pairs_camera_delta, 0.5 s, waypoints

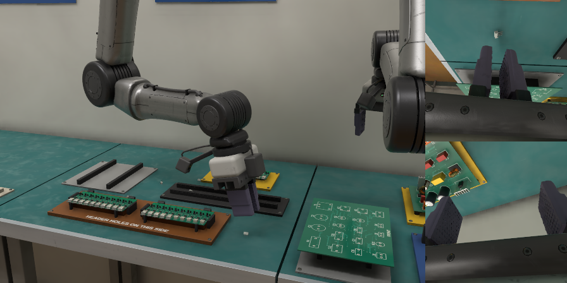R 364 -22 899, 7 92 38, -83 -16 53, 94. L 59 118 768, 23 96 15, 50 -25 83, 14. Base. Camera 1186, 0 -96 -28

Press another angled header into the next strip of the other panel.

R: position x=+0 y=+0 z=+0 rotation rx=+0.0 ry=-0.1 rz=+0.1 | L: position x=-2 y=+1 z=-6 rotation rx=-6.0 ry=+51.1 rz=+11.2
